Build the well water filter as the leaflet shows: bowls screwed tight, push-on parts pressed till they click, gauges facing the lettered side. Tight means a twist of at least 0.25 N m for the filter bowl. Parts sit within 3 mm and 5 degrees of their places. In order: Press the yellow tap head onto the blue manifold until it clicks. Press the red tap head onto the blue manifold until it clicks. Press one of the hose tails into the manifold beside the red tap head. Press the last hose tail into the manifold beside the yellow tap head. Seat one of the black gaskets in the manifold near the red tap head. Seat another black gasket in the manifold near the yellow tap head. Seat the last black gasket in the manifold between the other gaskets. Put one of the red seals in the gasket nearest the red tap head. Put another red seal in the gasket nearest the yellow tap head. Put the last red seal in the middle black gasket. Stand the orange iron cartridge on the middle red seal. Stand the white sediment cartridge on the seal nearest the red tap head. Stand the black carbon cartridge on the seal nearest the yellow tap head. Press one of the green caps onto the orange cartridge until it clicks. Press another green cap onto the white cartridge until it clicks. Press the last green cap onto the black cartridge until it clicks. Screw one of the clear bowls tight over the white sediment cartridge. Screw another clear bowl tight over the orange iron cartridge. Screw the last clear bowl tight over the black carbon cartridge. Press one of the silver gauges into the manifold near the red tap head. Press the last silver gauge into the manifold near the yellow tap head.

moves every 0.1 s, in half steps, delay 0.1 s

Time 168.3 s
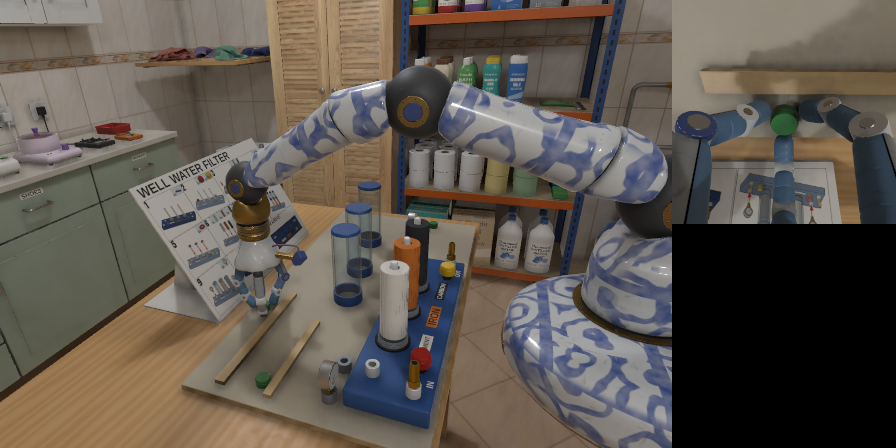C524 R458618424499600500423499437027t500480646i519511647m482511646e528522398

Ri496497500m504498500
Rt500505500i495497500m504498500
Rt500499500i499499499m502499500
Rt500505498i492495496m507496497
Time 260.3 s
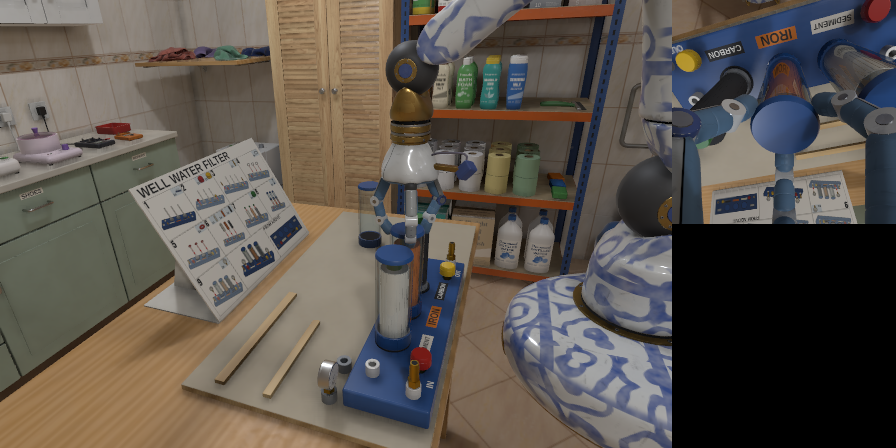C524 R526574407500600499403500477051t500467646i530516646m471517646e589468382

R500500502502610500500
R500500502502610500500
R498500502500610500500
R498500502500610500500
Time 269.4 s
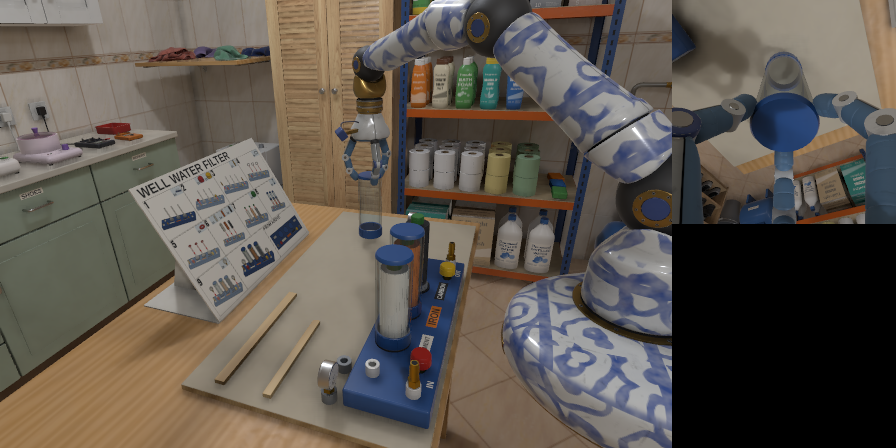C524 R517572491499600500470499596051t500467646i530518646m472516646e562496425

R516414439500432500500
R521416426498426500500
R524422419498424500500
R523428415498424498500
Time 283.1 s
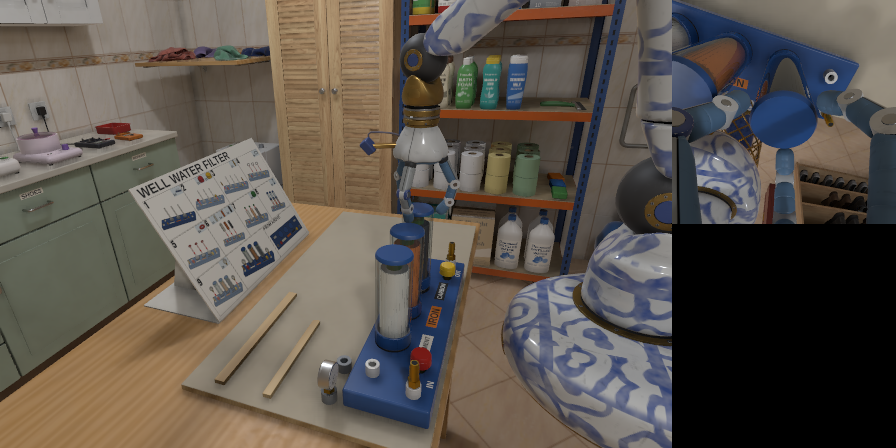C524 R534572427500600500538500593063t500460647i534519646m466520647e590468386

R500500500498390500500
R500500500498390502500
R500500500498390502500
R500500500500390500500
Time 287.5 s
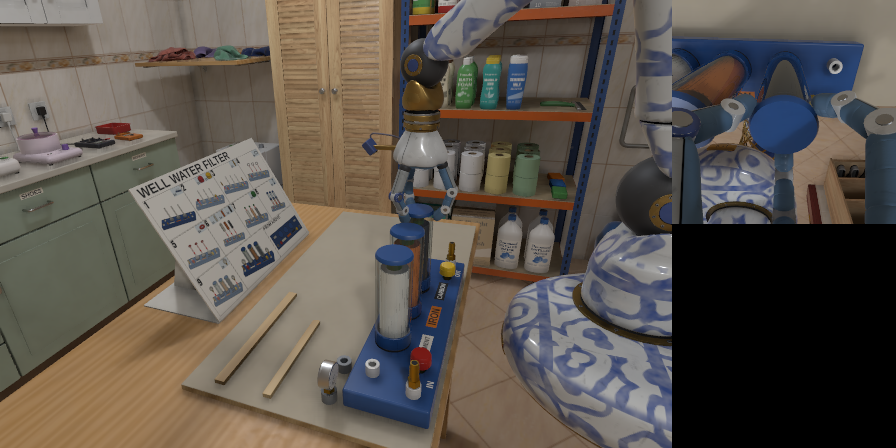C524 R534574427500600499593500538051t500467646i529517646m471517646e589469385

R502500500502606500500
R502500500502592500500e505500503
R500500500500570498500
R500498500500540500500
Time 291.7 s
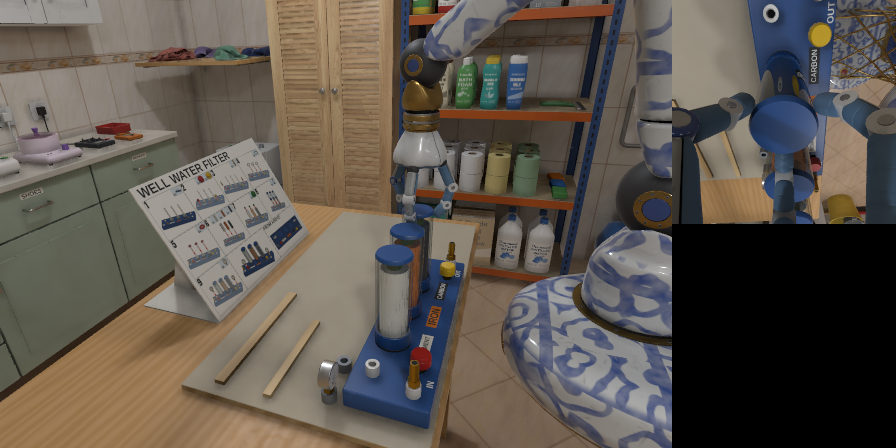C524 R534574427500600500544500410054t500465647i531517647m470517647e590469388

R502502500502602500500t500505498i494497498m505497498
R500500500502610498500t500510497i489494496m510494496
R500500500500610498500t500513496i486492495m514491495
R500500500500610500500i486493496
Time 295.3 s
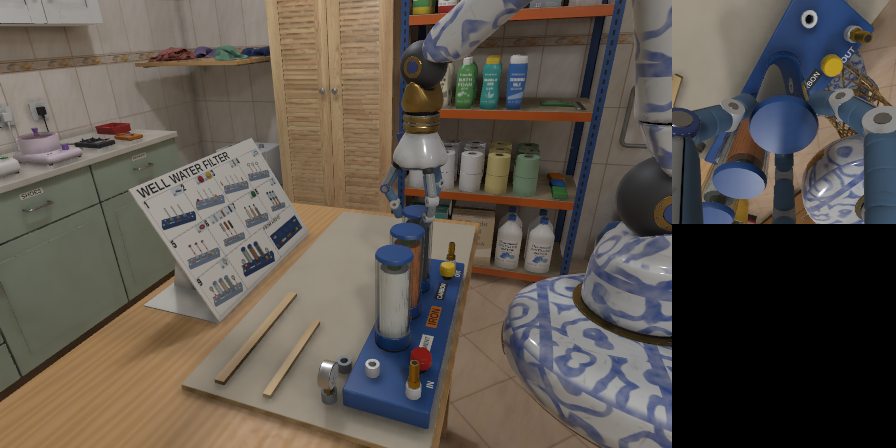C524 R534574427500600500593500464051t500467646i531513646m470515646e588469385

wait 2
Rt500507498i490499497m507493497
Rt500499500i500499500m501500500
Ri501500500m499500500
Rt500499500i500502500m498500500
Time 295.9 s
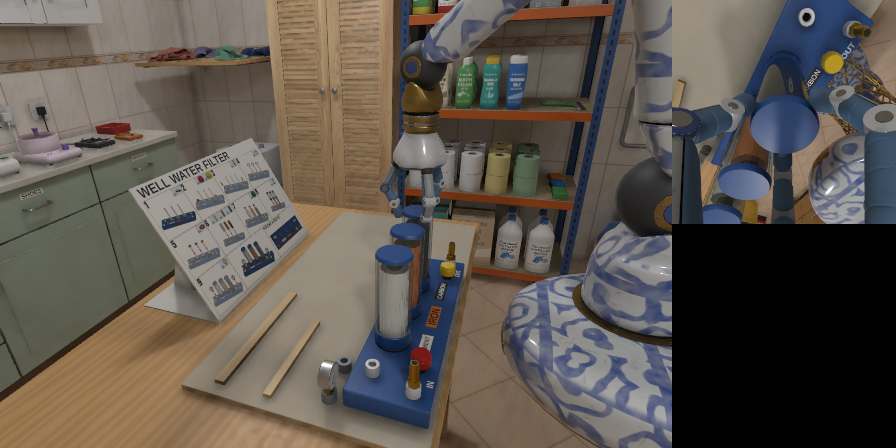C524 R534574427500600500593500462054t500465647i533512646m470516647e588469385

Rt500499500i501503500m497500500
Rt500498500i501503500m497501500
Rt500496500i503503500m497502500
hold
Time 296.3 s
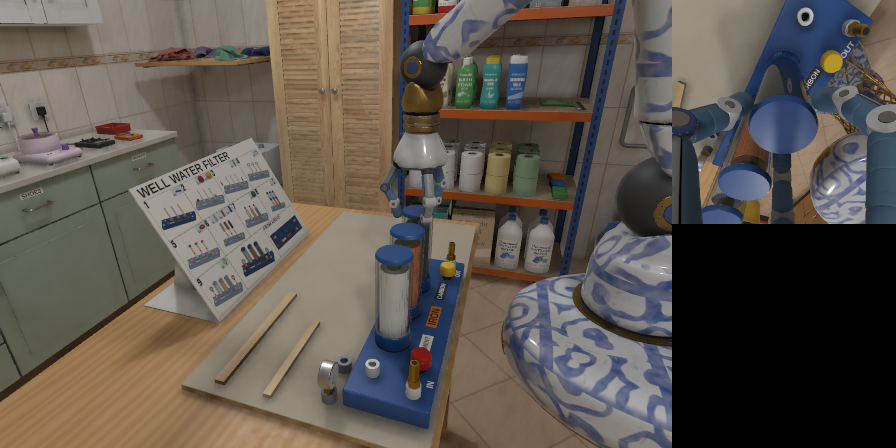C524 R534574427500600500592500462059t500463647i534515646m466517647e588469385

hold
Ri500502500m500501500
Ri499503500m500501500
Rm500501500
Rm500501500
Rm500501500
Ri500501500
R500486498t500506500i495498500m505498500
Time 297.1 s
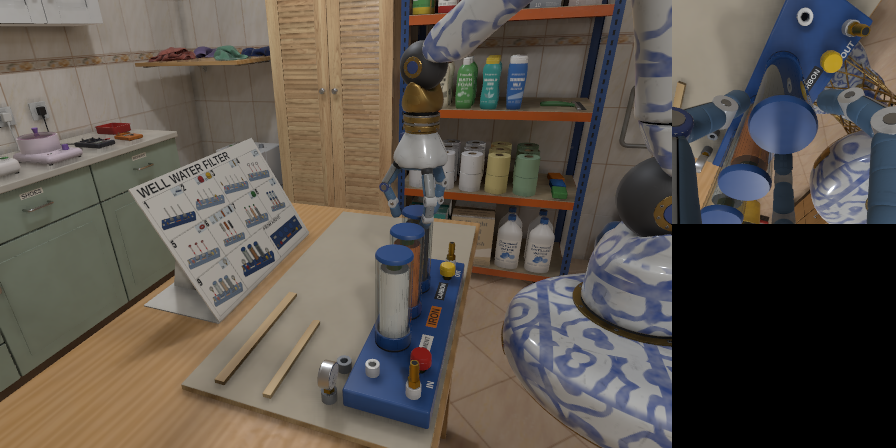C524 R534574427500600500592500461063t500460647i535519646m466519647e588469385

R498464498t500511500i490495500m510495500
R491452486500494500500t500512500i490495500m511494500
R476454466500484500500t500502500i499499500m502499500
R458462439500468500500t500506498i493496498m507496498
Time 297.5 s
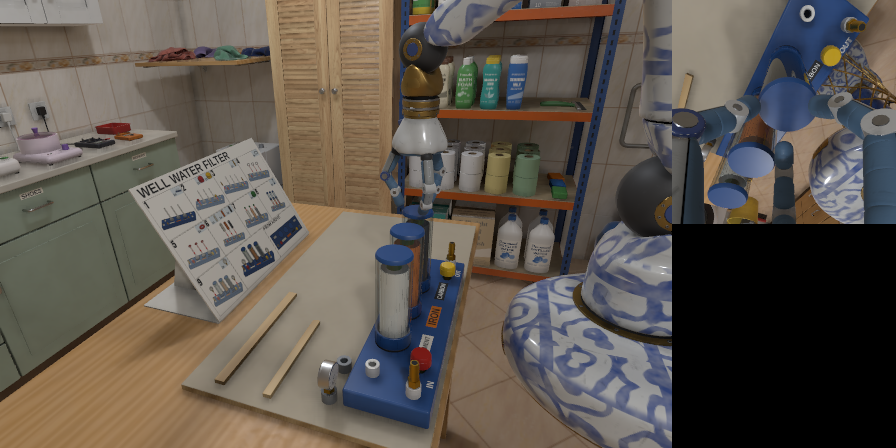C524 R532566424500600500594501467043t500471647i526515646m475515647e592468383

R441474414500450500500t500503500i497498500m503498500
R431484398500438500500t500505499i495497499m505497499
R428494393498434500500t500507498i491495497m509495497
R428502393498434500500t500500501i500500501m501500500
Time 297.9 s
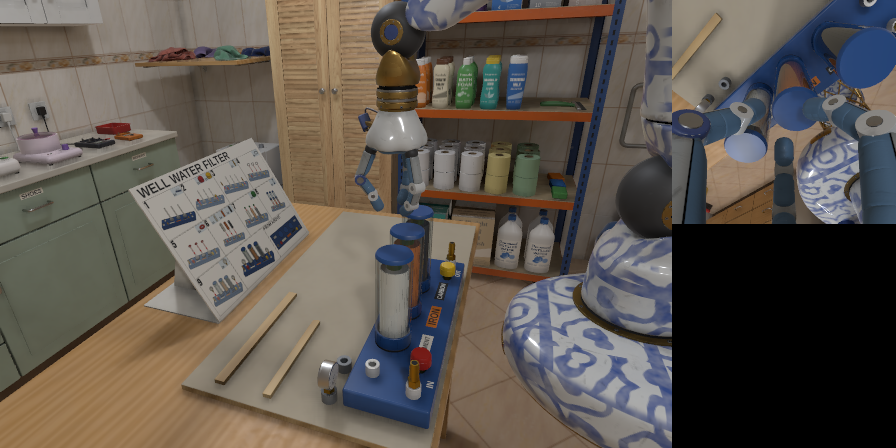C524 R516562400500600501599500516029t500477645i519511644m481511645e589468380

R428510393498434500500t500504499i495498499m505497498
R430522394498434500500t500496501i504502502m495503502e441514502
R433538398498434500500t500498501
R438558409496436501500
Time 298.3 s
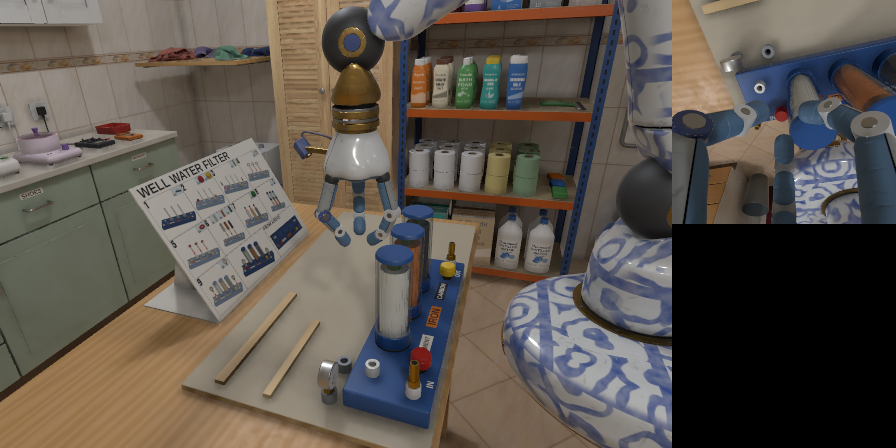C524 R501568377501600501579499561034t500475646i521512646m479513646e576471380

R448580421496436501500m498501501
R460598439498438502500
R473610459498438502500
R485604477498450502500
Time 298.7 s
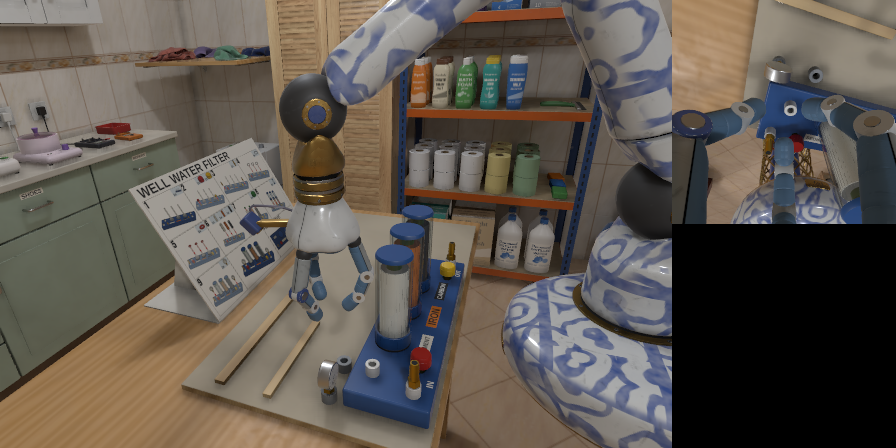C524 R493586366501600501548499588036t500474647i522513646m478513647e559480379

R494586489498470502500
R499556496498486502500
R500524500
hold
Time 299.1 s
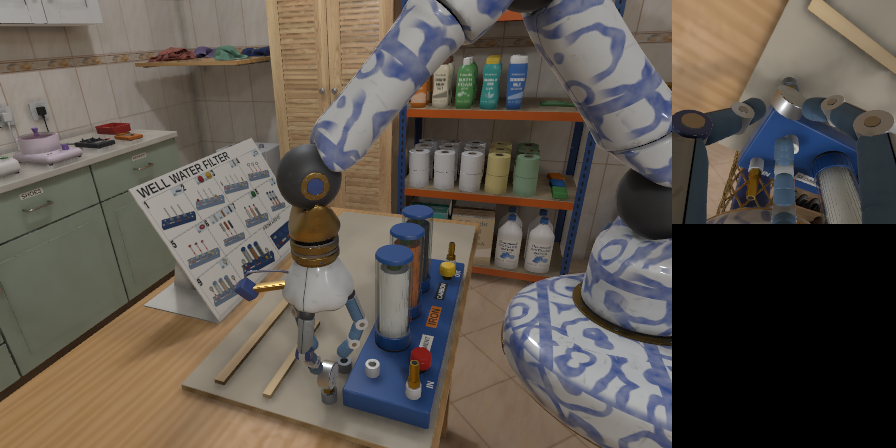C524 R492599364500600500535500594036t500474647i522513646m478513647e552484379

hold
hold
R502520502
R504540501500502500500
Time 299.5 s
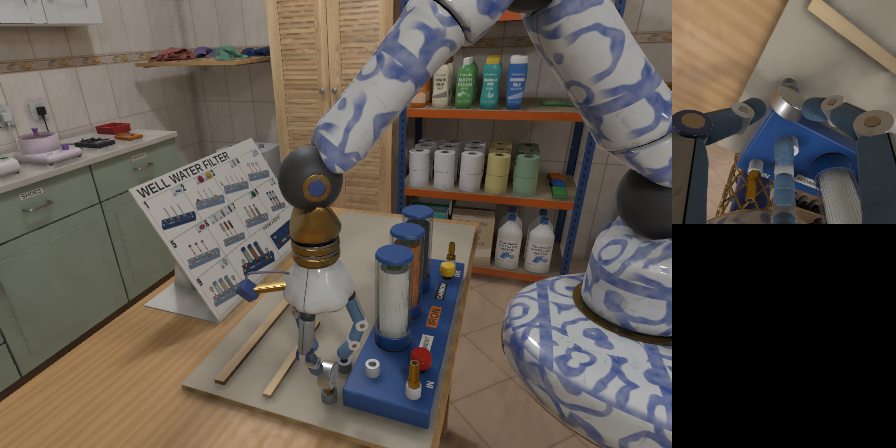C524 R492601365500600500535500594036t500474647i522513646m478513647e551485379

R502544500
R500538500
R500522500
hold
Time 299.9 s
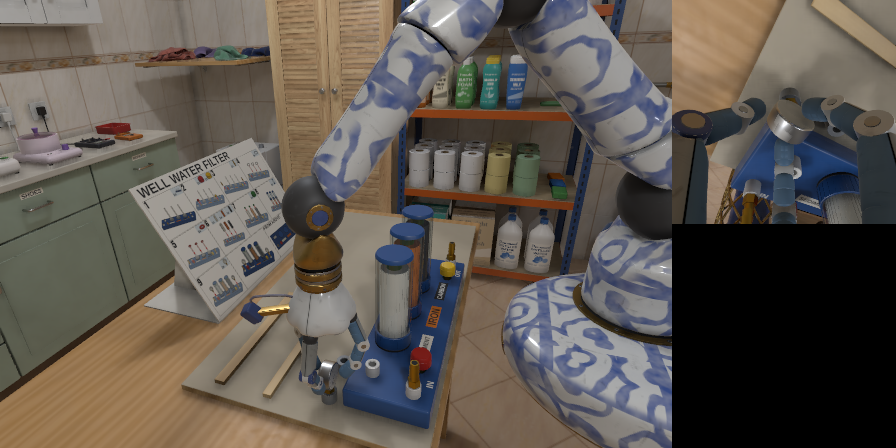C524 R492609365500600500536500593036t500474647i522513646m478513647e547488379

hold
Rt500504500i498499501m502498500
Rt500506500i496498501m504497500
Ri496498500m504497500
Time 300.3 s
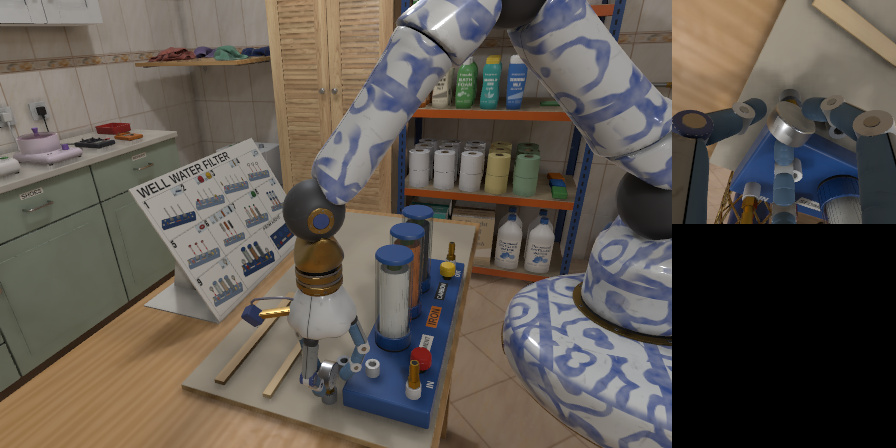C524 R492609365500600500536500593032t500477647i521512647m479512647e547488379

Rt500506500i495497500m505498500
Rt500506500i495497500m505498500
Rt500506500i495497500m505498500
Rt500500499i495497500m505497500
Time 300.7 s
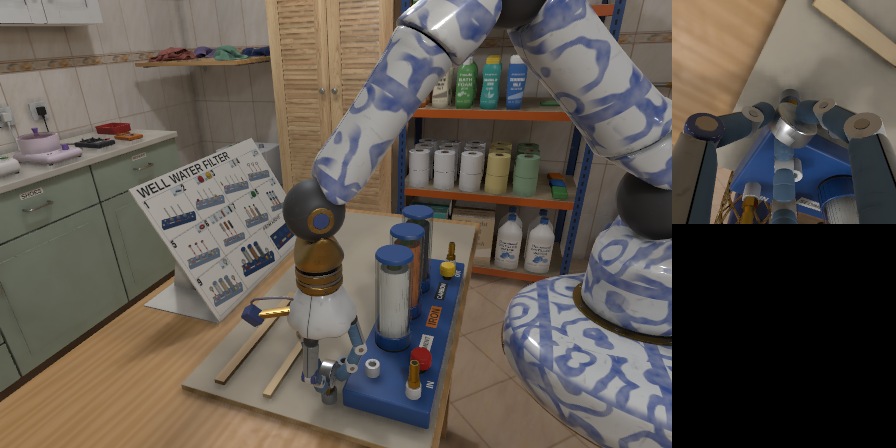C524 R492608364500600500536500593020t500484647i517509647m484509647e547488379

Ri499500499m505497499
Rt500511495i487493493m512493494
Rt500522489i475487483m522488484
Rt500525487i470484479m527485479
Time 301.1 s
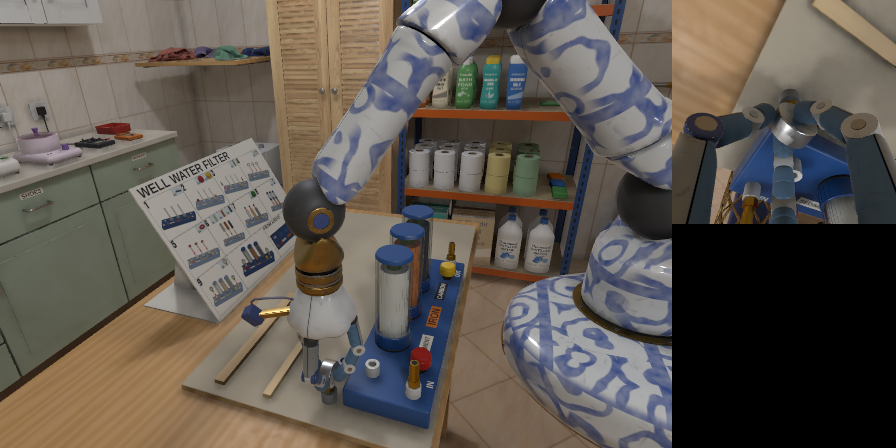C524 R492608364500600500536500593014t500487645i515507646m487507646e547488379

Rt500518490i474486482m524488483
Rt500517490i471485479m526488481
Rt500519488i468484476m529487478
Rt500520488i467484475m530486477
R500496502m531487477
R500472502i467485475
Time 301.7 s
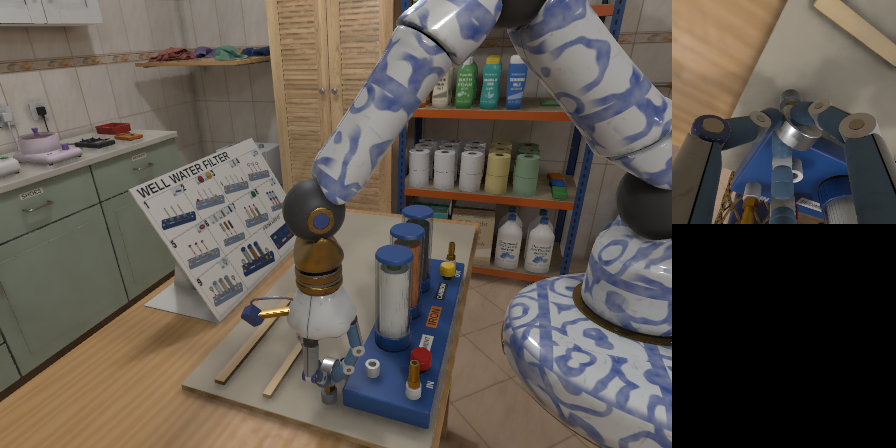C524 R492608364500600500536500593011t500490644i515506646m487505645e547488379

R502444502
R507424503t500517490i469486478m529488480
R511422504t500513493i472489482m525491484e549466508
R520438506500502500500t500515491i470487479m528490481e545470509
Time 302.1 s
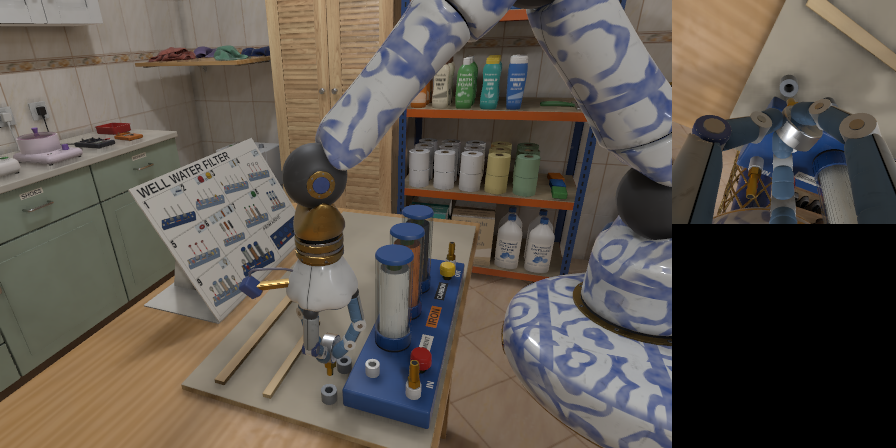C524 R494592365499600500536500593011t500490644i515507646m487506645e556482379

R530464508t500518489i467486476m531488478
R541490508t500519488i466485474m532488476
R549510510
R552520511
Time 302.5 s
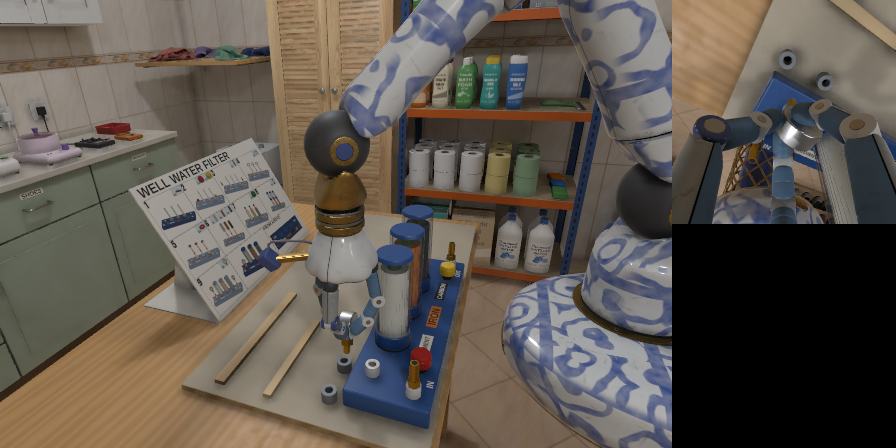C524 R503591367499600500536500593011t500491644i515507646m487506645e564477380

R545520511i465486474
R526512507
Rt500515490i468488477m530490479
R502500500t500513493i471489481m528492482
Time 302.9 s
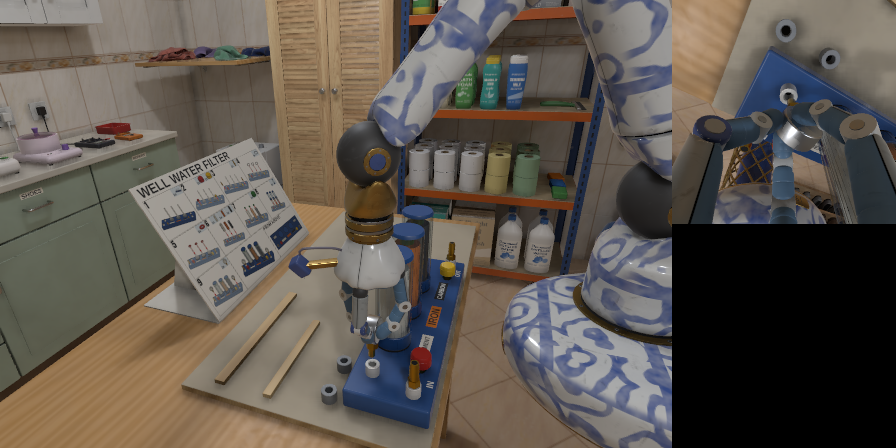C524 R508593368499600500536500593011t500491644i514508646m487507645e566475380

Rt500510495i473491484m526494485
Ri472490483
R500502498504498499500i471490482
R499506494509498496500
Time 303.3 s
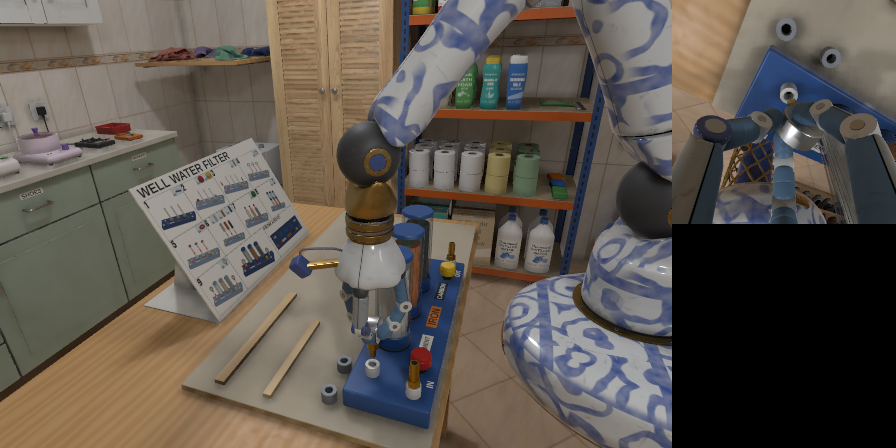C524 R508594368500600501536499593011t500491644i515508646m487507646e566476379

R498510492511498496500
R498510492512498497500
R498508492512496497500
R498508492509496496500t500509495i470490481m527493484
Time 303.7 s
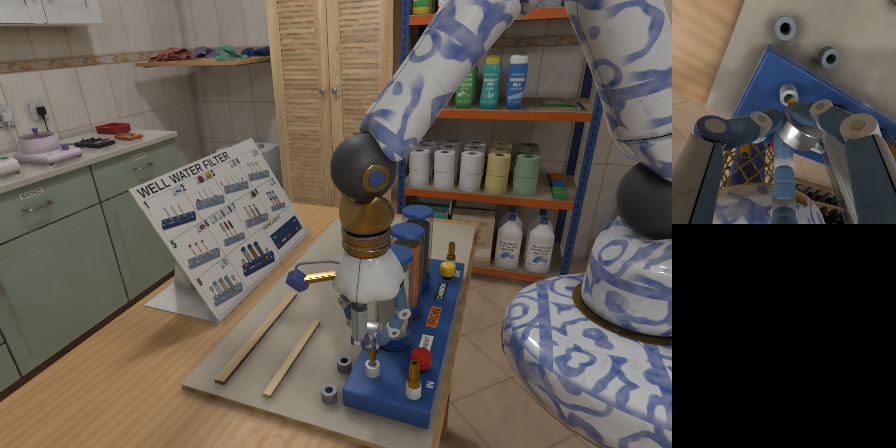C524 R508596366503599510533489594011t500491644i515508646m487507646e562477376

R499512496
R500516498502500500500
R502510500
Ri469490480m528494483
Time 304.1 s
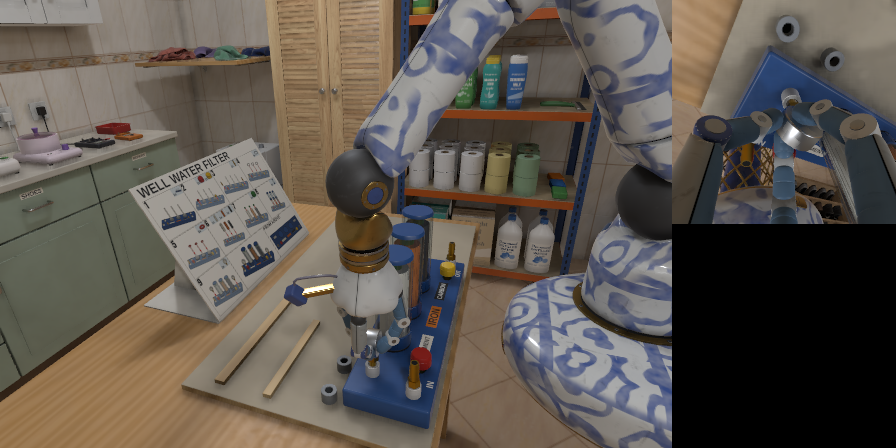C524 R508599366504599512533487593011t500491644i515508646m487507646e560479375

hold
hold
R500508500t500508496
R500516500
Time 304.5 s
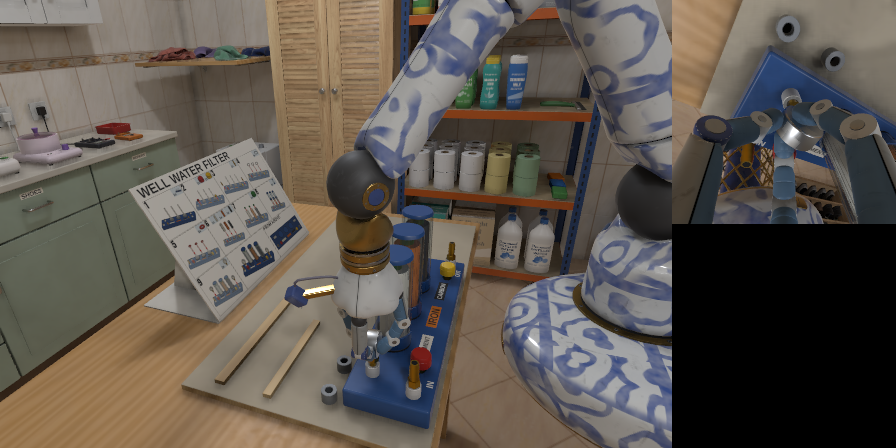C524 R508599366504599512533488594011t500491644i515508646m487508646e560479375

R500518500
R502518502t500509495i467490478m530493481
R502524502t500511494i466489476m532491478
R500530502t500519488i470483478m527484479
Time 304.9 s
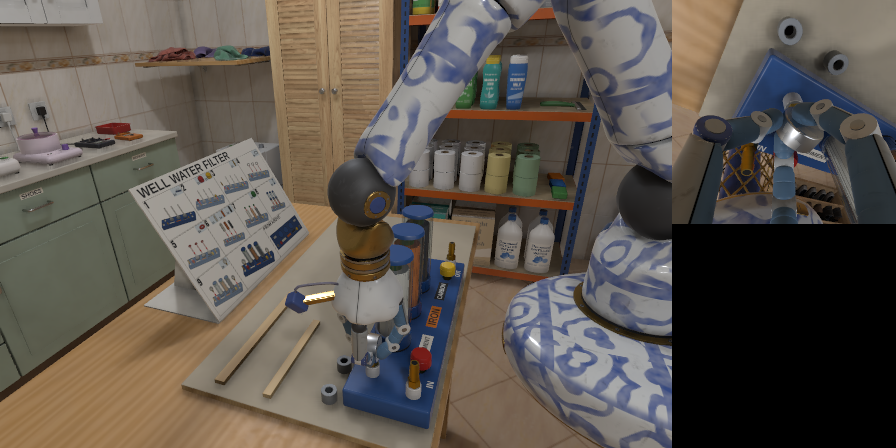C524 R508601366503599512533488594011t500491644i515508646m488507645e558480374

R503528503t500520487i469482477m528483478
hold
Rt500516490i468488478m529488480
hold
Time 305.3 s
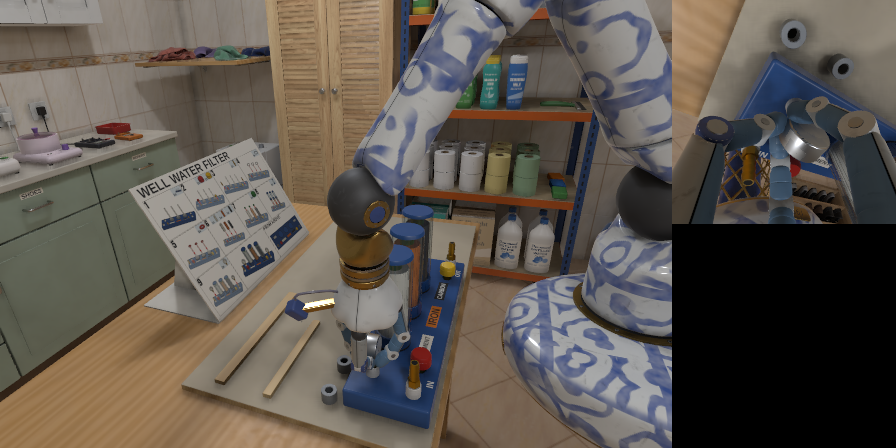C524 R508603365503599512533488594006t500495642i515503645m487503643e557481374

R503510505
R503500505
R503492505
R503492505
hold
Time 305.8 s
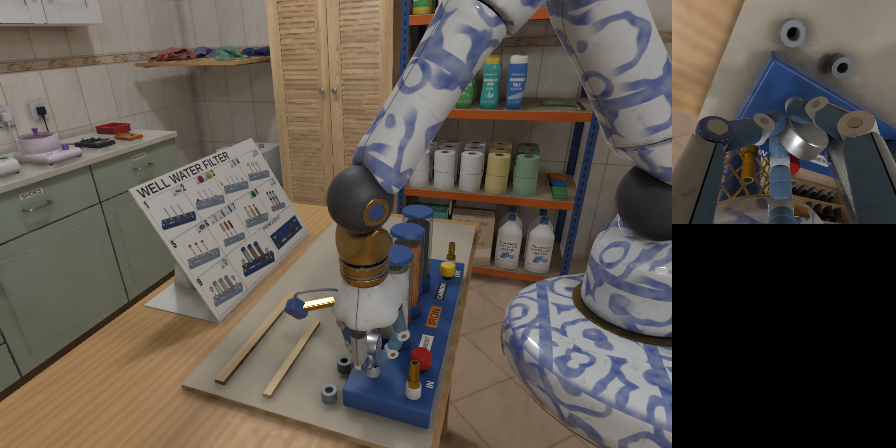C524 R508603365504599512533488594007t500494643i515502645m487502644e558480374

Rt500517488i468488477m528489479
hold
Rt500513491i475490484m522491485
Rt500505498i491497496m508497496
Rt500499500i500501500m500501500
Rt500499500i501501500m499501500
Rt500499500i501502500m499501500
Rt500499499i501502499m499502499
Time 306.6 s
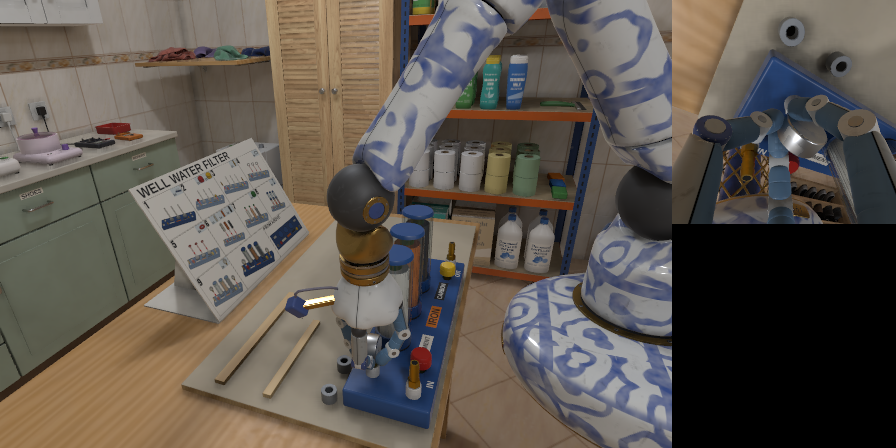C524 R508602366504599512533488594012t500490644i518503646m486502645e558480374

Rt500494500i504504500m495504500
Rt500486501i507509500m491509501
Rt500484502i506509501m493508502
Rt500490502i502506501
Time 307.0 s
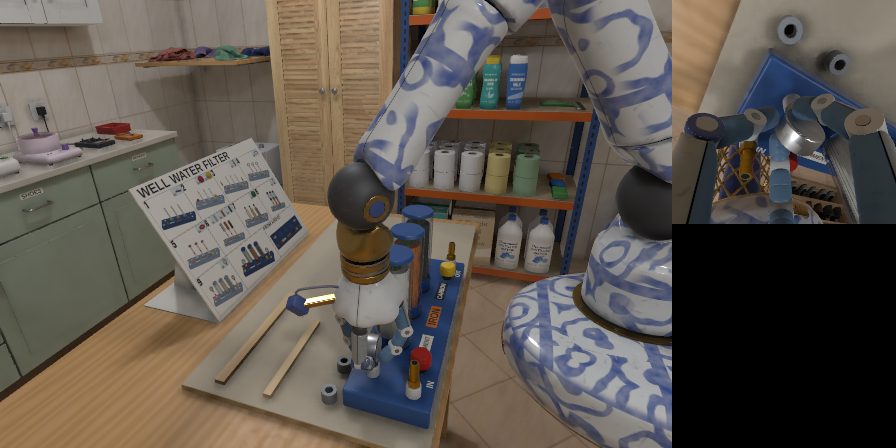C524 R508602366504599512533488594031t500478645i523510646m479510645e558480374

Rm499503501
hold
hold
hold
R500466500
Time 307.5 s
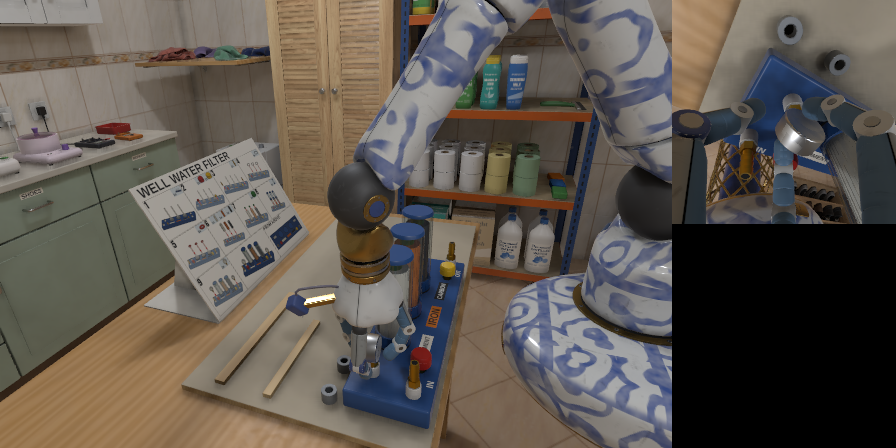C524 R508601366504599512533487594036t500474646i523513647m478512646e558480374

R498428500
R500400500500504500500
R500386500500510500500
R502384508498514502500
